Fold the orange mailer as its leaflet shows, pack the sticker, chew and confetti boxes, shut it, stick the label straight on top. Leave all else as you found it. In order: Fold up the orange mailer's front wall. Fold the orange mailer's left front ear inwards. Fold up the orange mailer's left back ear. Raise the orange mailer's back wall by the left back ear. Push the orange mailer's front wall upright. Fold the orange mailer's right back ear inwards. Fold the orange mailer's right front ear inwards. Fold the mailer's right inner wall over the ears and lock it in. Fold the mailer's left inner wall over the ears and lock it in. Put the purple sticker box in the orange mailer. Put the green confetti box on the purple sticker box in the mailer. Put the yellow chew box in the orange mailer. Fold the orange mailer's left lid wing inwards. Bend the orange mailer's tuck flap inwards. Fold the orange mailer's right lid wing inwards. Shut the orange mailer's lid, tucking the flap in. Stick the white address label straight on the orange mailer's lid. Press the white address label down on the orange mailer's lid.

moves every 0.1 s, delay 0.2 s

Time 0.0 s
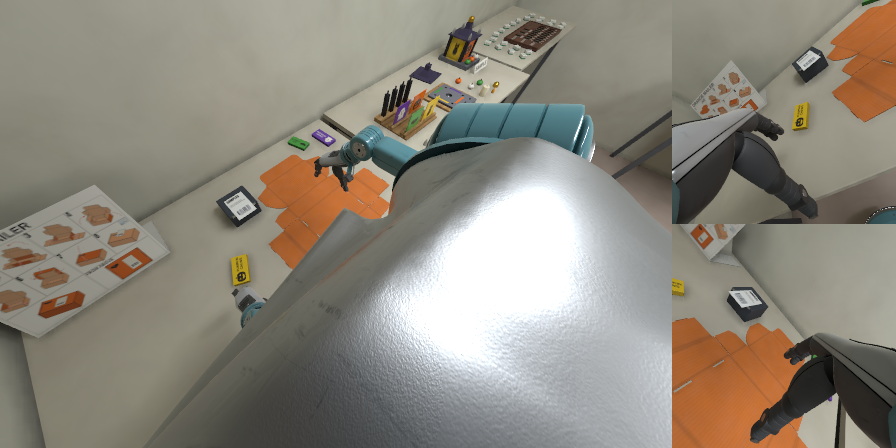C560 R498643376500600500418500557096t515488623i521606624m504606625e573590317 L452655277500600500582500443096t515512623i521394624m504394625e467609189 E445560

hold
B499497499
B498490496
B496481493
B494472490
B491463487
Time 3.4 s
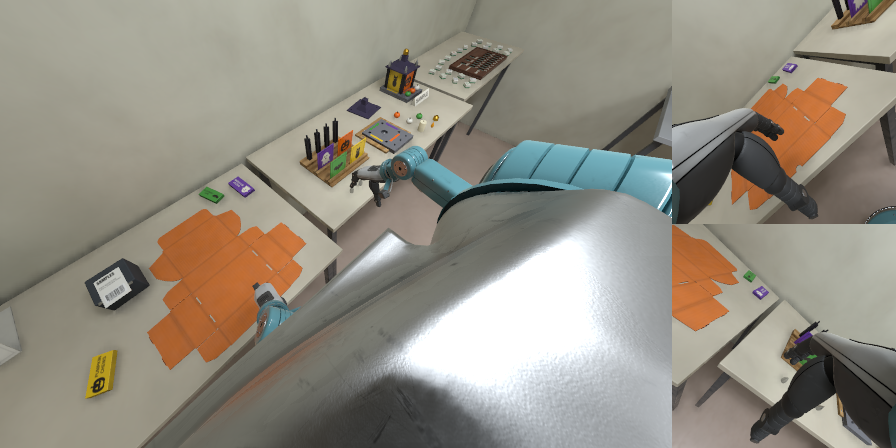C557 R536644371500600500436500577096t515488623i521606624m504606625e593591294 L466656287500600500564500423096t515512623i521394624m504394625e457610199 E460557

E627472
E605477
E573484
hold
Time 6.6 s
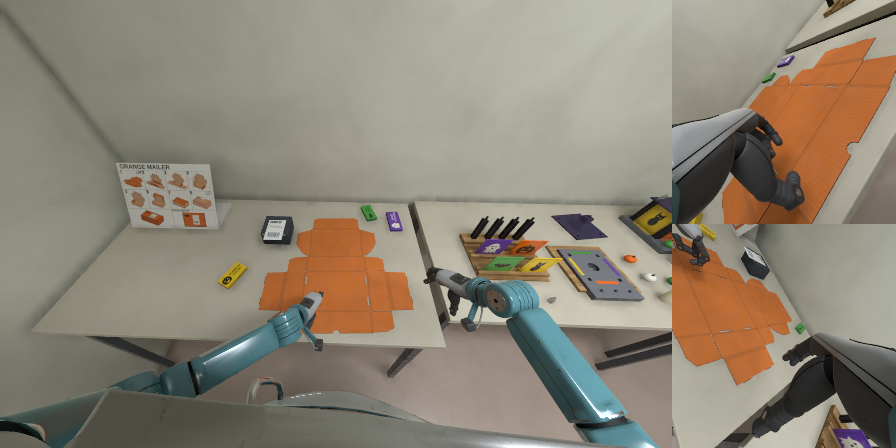C547 R576655325507600506456498590095t515492624i521601626m504603625e600603231 L485684322502600506467507406029t515484610i516423610m506456573e423608254 E505547

R456506519502486498500 Lt501504498i500497497m500500502
R455506519502485499500 Lt500503498i500497498
R453507519501485499500
R452508520501485498500
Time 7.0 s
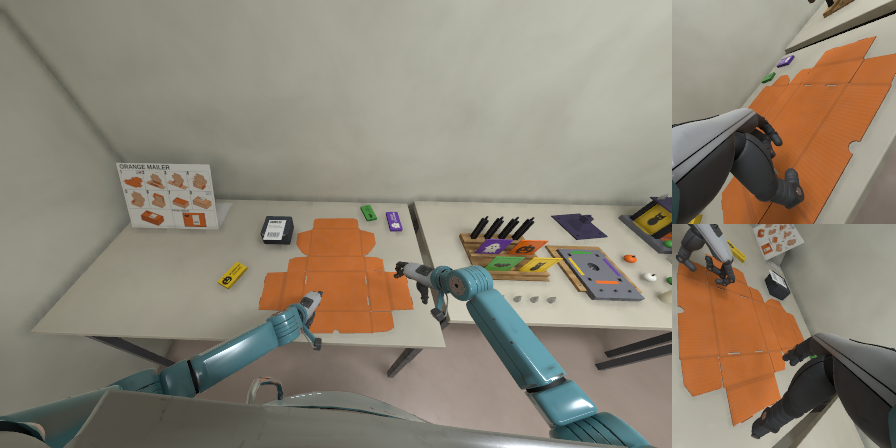C547 R559657332508599508440498580095t515491624i521601626m504603625e591606243 L484685322502600506467507406025t516481609i516425609m506456573e423608254 E505547

R451507521501484498500 Lt500501500
R451507520501484498500
R451507520502484498500
R460505516502487498500
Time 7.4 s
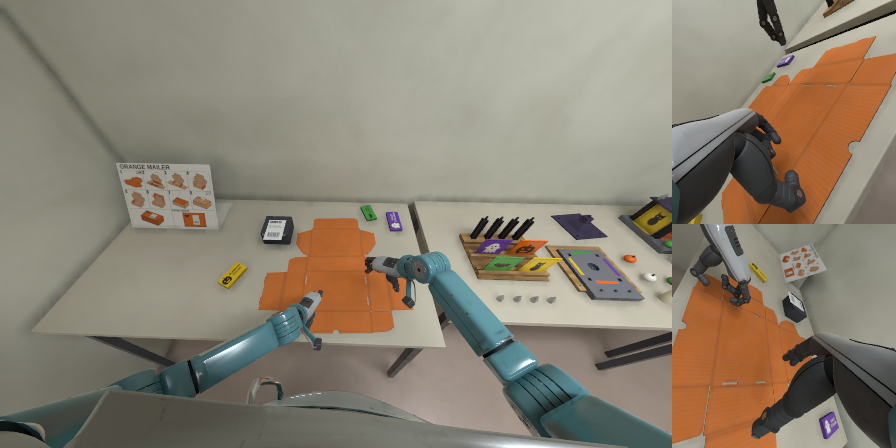C547 R536661342508599512421499562095t515491624i521601626m504603625e580604258 L484685322502600506467507406030t516484607i516422607m506456574e423608254 E505547

R480502509
hold
R501500499500500501500
hold
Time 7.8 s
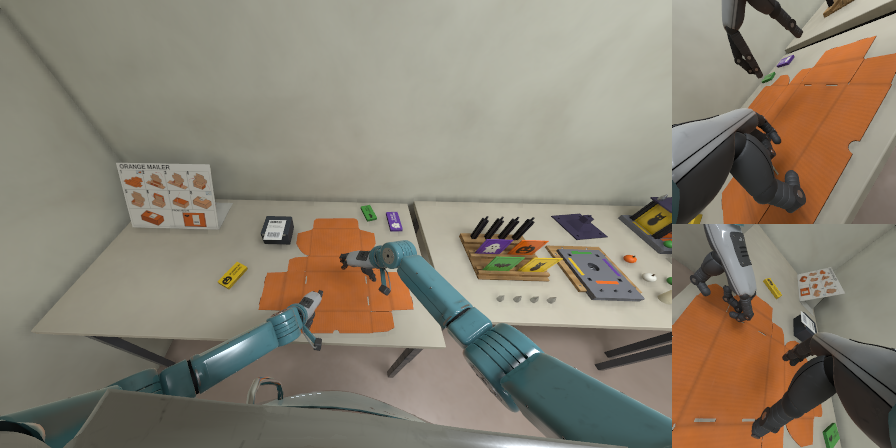C547 R521663348509598515412501547095t515491624i521601626m504603625e569600269 L485685322502600506467507406030t516484607i516422607m506456574e423608254 E505547

R500500500
hold
hold
hold
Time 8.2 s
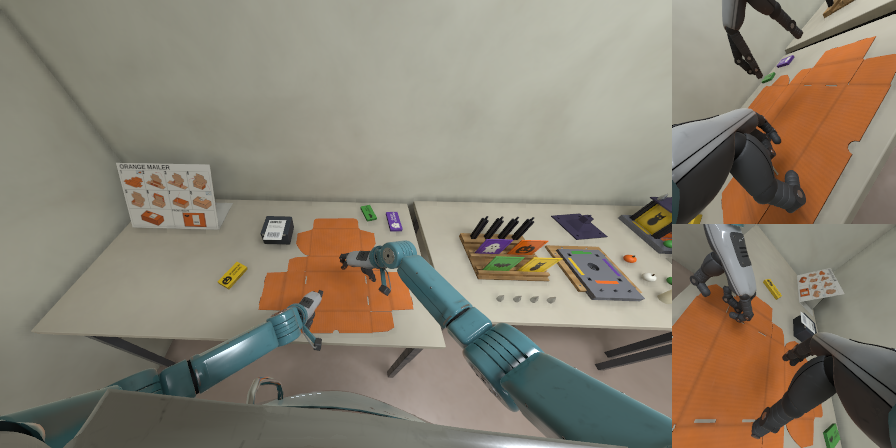C547 R521663348508598515411500547095t515491624i521601626m504603625e569600269 L484685322502600506467507406030t516484607i516422607m506456574e423608254 E505547

hold
Re500505499 Le497503501
Re501508499 Le495506501
Re503510500 L500499500e494508500
R500499500e503510500 Le495508500
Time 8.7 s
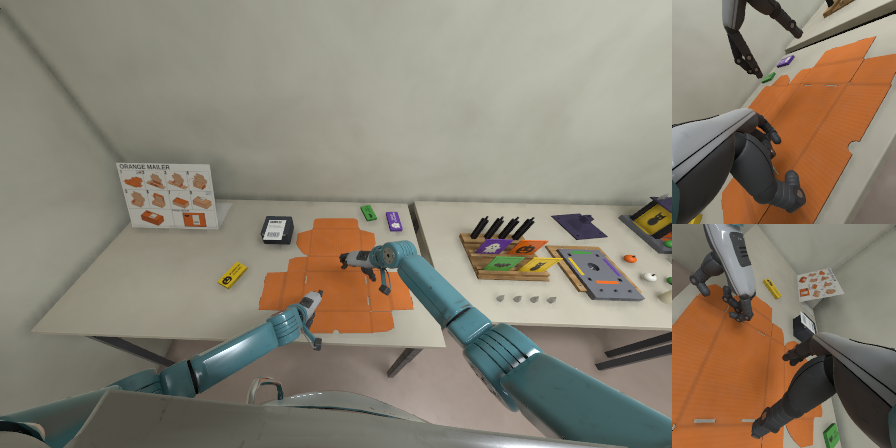C547 R521663348508598516412500547095t515491624i521601626m504603625e569600269 L484684322502600506467507406030t516484607i516422607m506456574e423608255 E505547

Re503511500 Le494509500
Re504512500 Le494510501
Re505514501 Le493512501
R500499500e505515501 Le493513501
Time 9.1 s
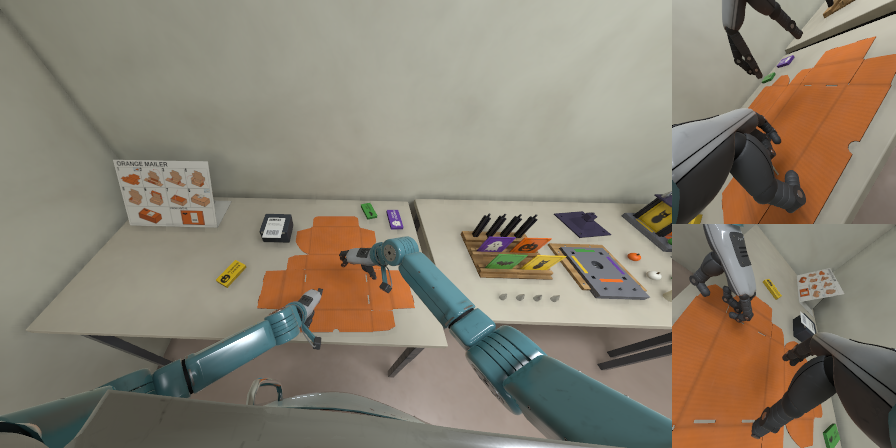C547 R520659348508598516412500547095t515491624i521601626m504603625e570601268 L484680322502600506467507406030t516484607i516422607m506456574e420608254 E505547

Re504517502 Le493515501
Re504517502 Le492515502
Re505518503 Le492516502
Re505519504 L500499500e493517503
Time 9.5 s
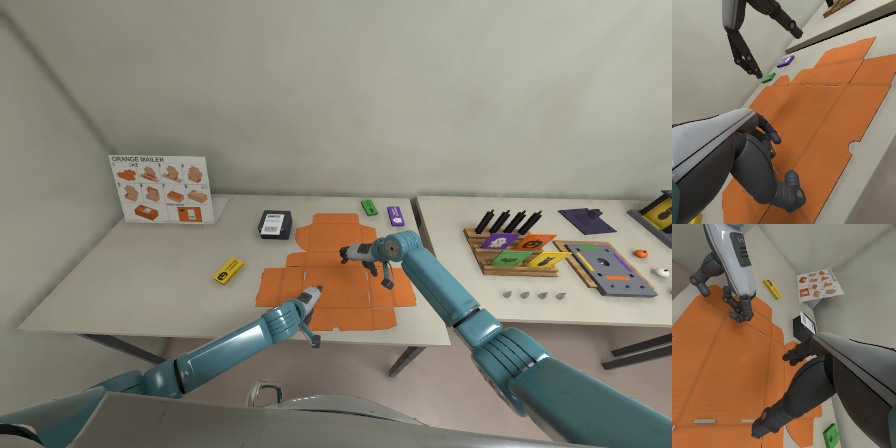C547 R520652347508598516412500547095t515491624i521601626m504603625e572600268 L484673321502600506467507406030t516484607i516422607m506456574e417607254 E505547

Re504520504 Le493518503
Re504519505 Le494518503
Re504519505 Le495518504
Re503519506 Le495518504
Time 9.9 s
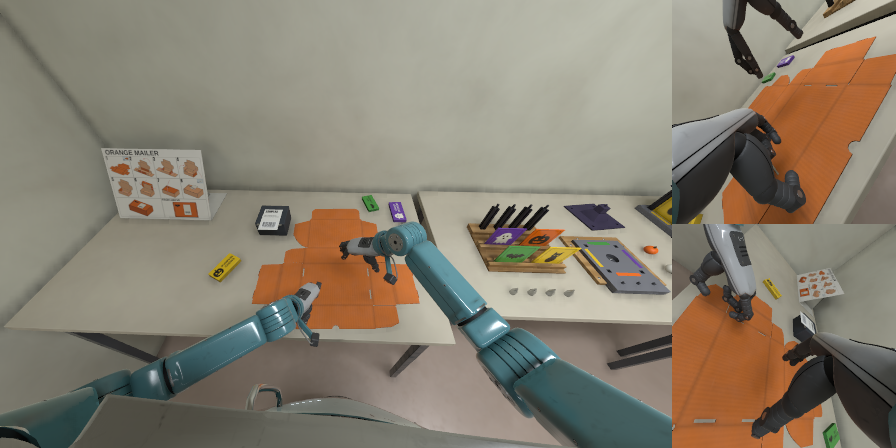C547 R520644346508598516412500547095t515491624i521601626m504603625e574601268 L484666319502600506467507406030t516484607i516422607m506456574e414607254 E505547

Re503519506 Le495518504
Re503518507 Le496518505
Re502518507 Le496518505
Re502518508 Le497519505
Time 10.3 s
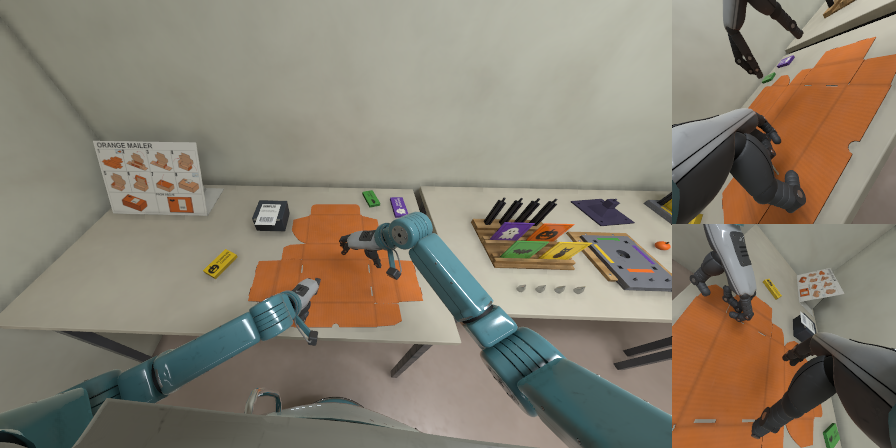C547 R520634344508598516412500547095t515491624i521601626m504603625e575599268 L484655317502600506467507406030t516484607i516422607m506456574e412604253 E505547

Re502518508 Le497519506
Re501518509 Le498519506
Re501517509 Le499519507
Re501517510 Le499519507
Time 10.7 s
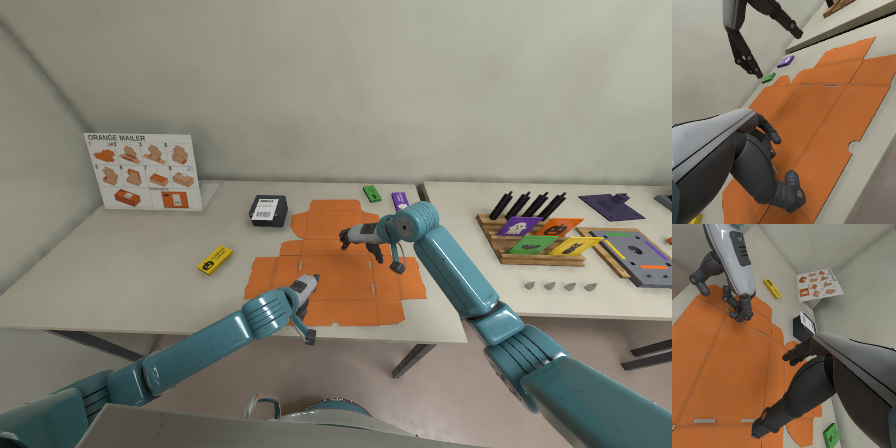C547 R520626342508598516412500547095t515491624i521601626m504603625e576599269 L484648315502600506467507406030t516484607i516422607m506456574e410605254 E505547

Re501517510 Le499520507
Re500517511 Le500520508
Re500517511 Le500520509
Re500517511 Le501520509
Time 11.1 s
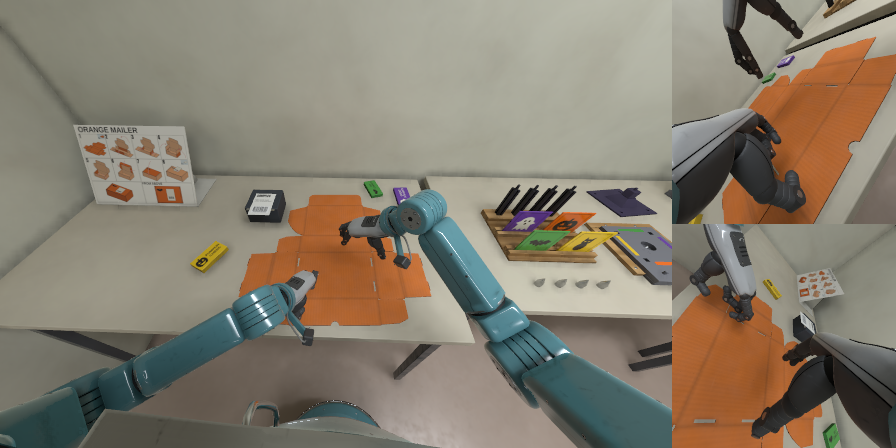C547 R520616339508598516412500547095t515491624i521601626m504603625e577597270 L484637313502600506467507406030t516484607i516422607m506456574e409603254 E505547

Re499516512 Le502520509
Re499516512 L501501500e503520510
Re499514512 Le503519510
R500501500e499512510 Le503516508
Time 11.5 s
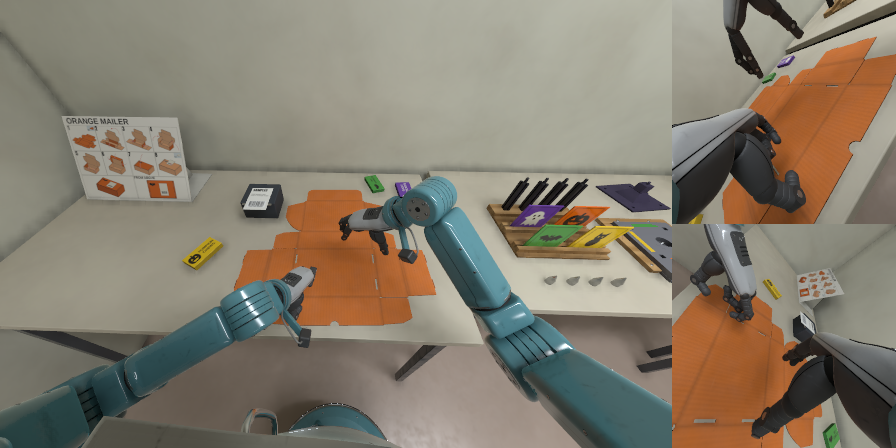C547 R520607336508598516412500547095t515491624i521601626m504603625e576595271 L483628310502600507467507406030t516484607i516422607m506456574e410603254 E505547

Re499509508 L500500500e503513507
Re499508507 Le502511506
Re499506506 Le502509505
Re499505505 Le502507504
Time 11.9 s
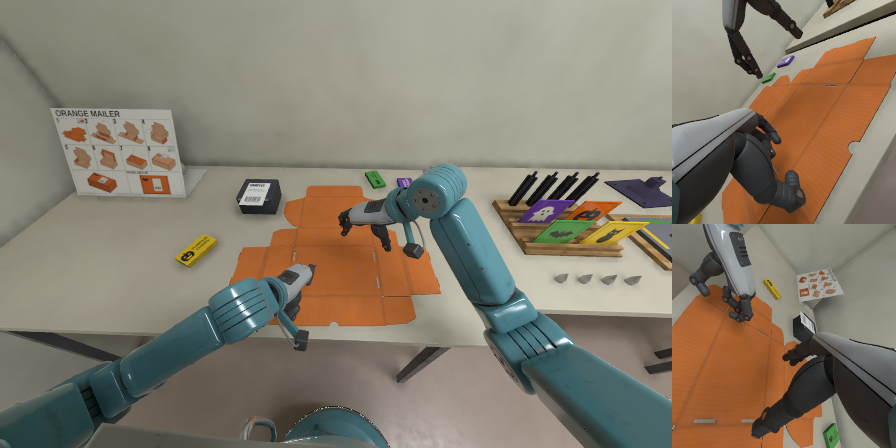C547 R519600333508598516412500547095t515491624i521601626m504603625e576593273 L483621307502600506467507406030t516484607i516422607m506456574e411603255 E505547

R500501500 L500501500
Re500503503 Le501504502
hold
hold
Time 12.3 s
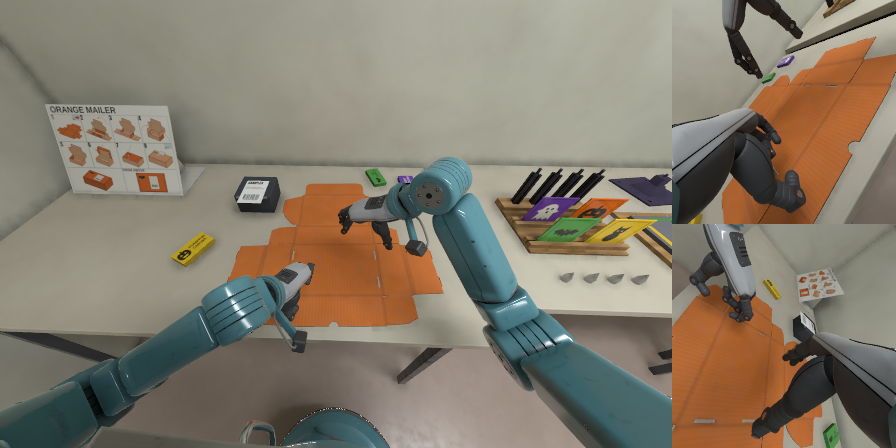C547 R519597332508598515412500547095t515491624i521601626m504603625e575592274 L483618306502600506467507406030t516484607i516422607m506456574e411603256 E505547

hold
hold
hold
hold
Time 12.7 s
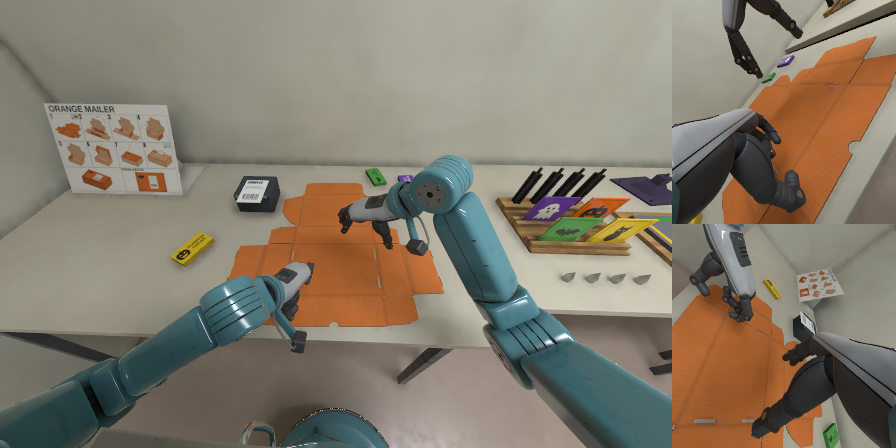C547 R519596332508598516412500547095t515491624i521601626m504603625e575592274 L483618305502600506467507406030t516484607i516422607m506456574e412603256 E505547

R495515505500498500500e507499500 L509507489
R490529510500495500500e512496501 L517514479500501500500
R488536513500494500500e509496502 L518519480
R487538514500494500500 L513522486
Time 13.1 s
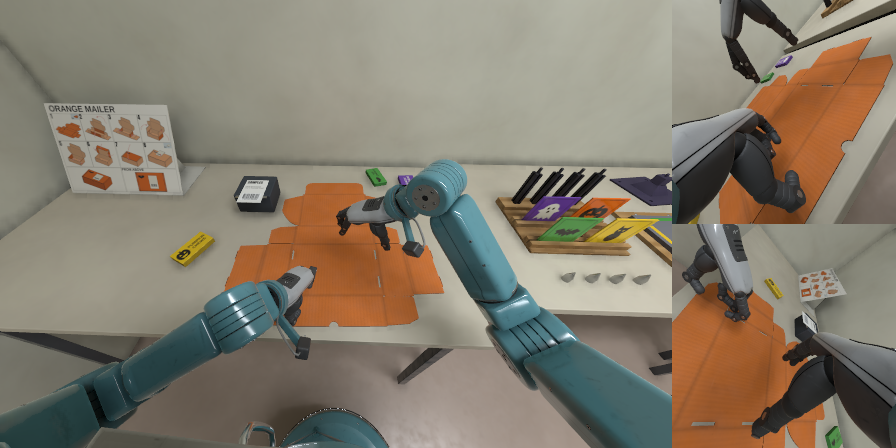C547 R518601333508598516411500545095t515491624i521601626m504603625e577591274 L486620302502600506467507406030t516484607i516422607m506456574e413603255 E505547

R486540513500494500500e497500501 L506525493
R487540512500494501500e498498502 L502525499
R493536509500496501500 L500521501
R497531504t500499500i500503499m500501500 L500515501
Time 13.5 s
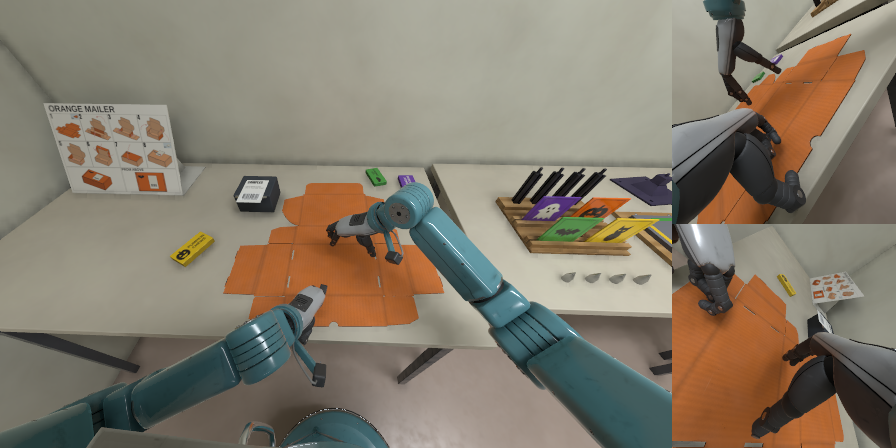C547 R512617339507599516407501536095t515491624i521601626m504603625e578591274 L490629297502600506466507406030t516484607i516422607m506456574e415606249 E505547

R499523500 L499508500
R499516500t500498500i500504499m500502500 L499505500
R500513501
R501513500i500503499
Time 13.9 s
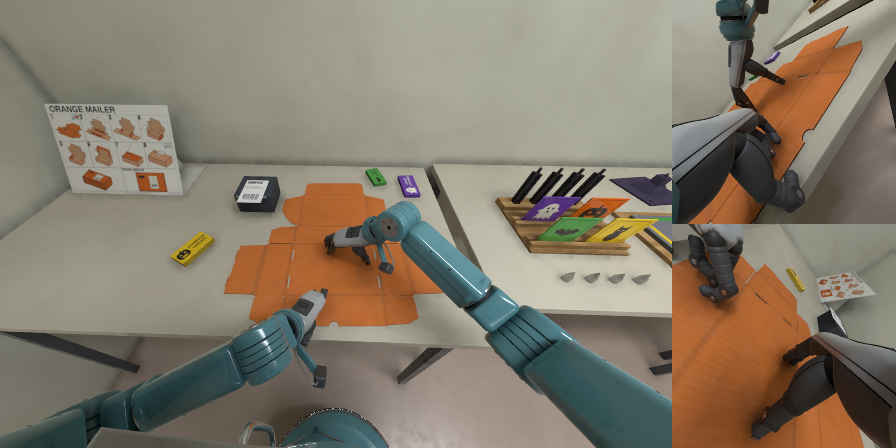C547 R511628340506599516406500534096t515490624i521601626m504603625e576592274 L490634298503600507466507406030t515484607i516422607m506456574e414606248 E505547

R501513499i500503499 Lt501502501
R502513499499500498500m500502500
Ri501503499
R502513500i501503499m501503501 L499505501
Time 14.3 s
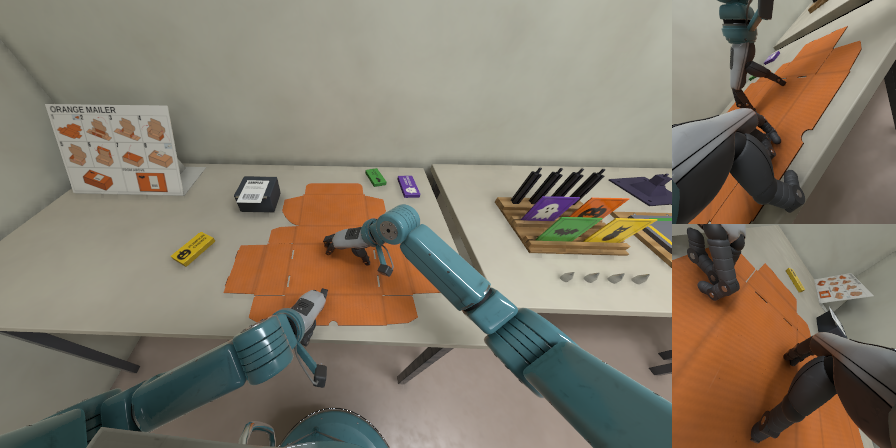C547 R510630341504598518406498534096t514488623i521603625m504603625e576593273 L490634298502600506466507406029t515483607i516422607m506456574e414606248 E505547

Rm501504501
Rt502502501i501503499 Lt501503501
hold
Rt502503501m501505501
Rm501506501 L499505502t502503500
R502516499t502504500i501500500 L499505506
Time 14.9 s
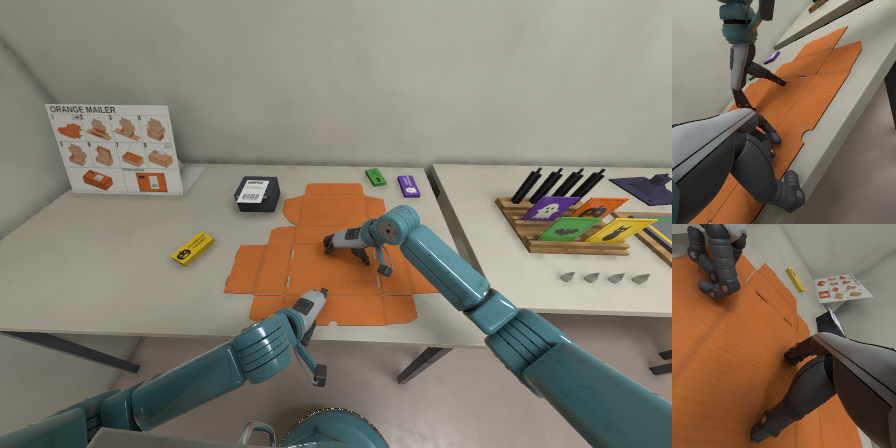C547 R510630341504598518406498534096t515488623i521606624m504602625e576593273 L490634298502600506466507406030t515484607i516422607m506456574e414606248 E505547

R502518499497499498500t501504501i500499501m500507500 L499505511
R502519498497498498500i500498501 L498505514
R502519498497498498500i499498501m501508500 L498505515t500501500
R503518498497498498500t502506501 L498505512
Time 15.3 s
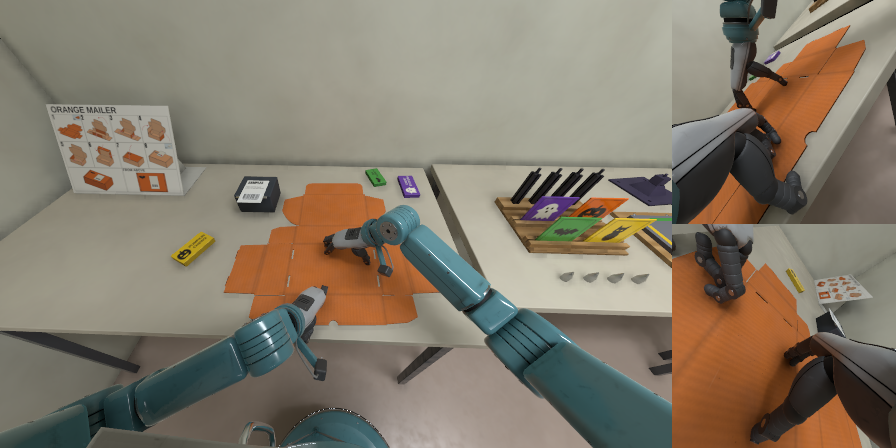C547 R510630342504598519406497534096t515487622i522606624m504602626e576593274 L490633300502600506466507406032t517486607i516422607m506456574e414606250 E505547

R503518498497497498500t502508502m502508500 L498505510502500500500t498499500
Rm503507499 L498501509504500499500
Rt502506501 L498496508506499498500t496496499
R503518498i501499500m504504500 L498489507508499497500t495495498
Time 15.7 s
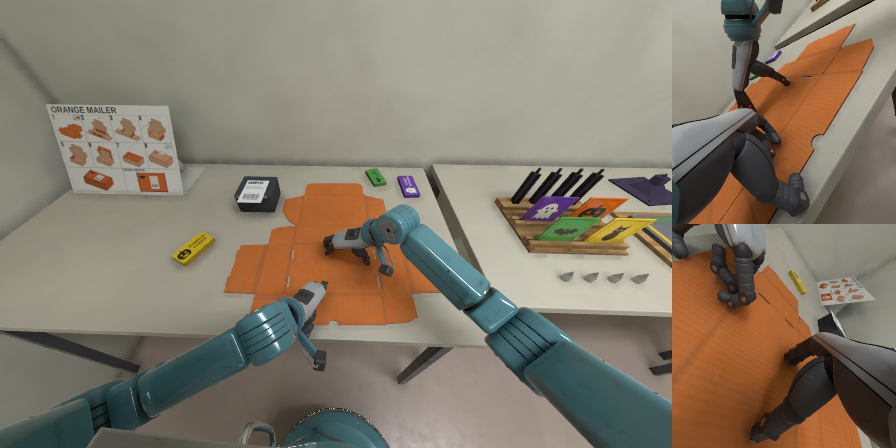C547 R510630341504598519405498531096t515488622i520605625m502606625e576593274 L490633303503600506465507406035t519489608i516422607m506456574e414606252 E505547

L499482507508499498500t495494498
Ri503499501m504499501 L499475512505497499500t496493497
Rt503505501m504497501 L499472520501494500500t496493497e513500519
Rm503496501 L499475527497491501500t499497498e520499528
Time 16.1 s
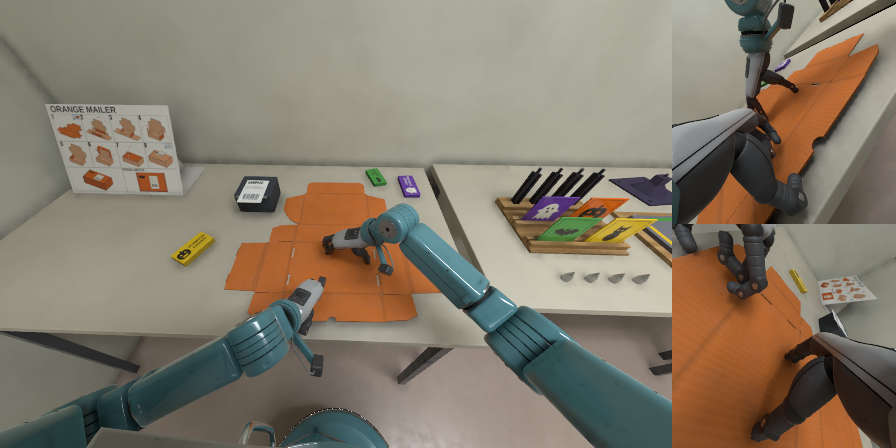C547 R510630341505598518405499531096t514489622i519605624m503611625e576592274 L490628304505599515467516407034t517488609i516422607m506456574e413606249 E505547

Rt503505501i503498501m503494501 L499479532495490501500t501501500e523499530
Rm503493501 L498487536495490501500t502503501
Rm503492501 L498496538496491501500
Rm502491502 L498507538497491501500
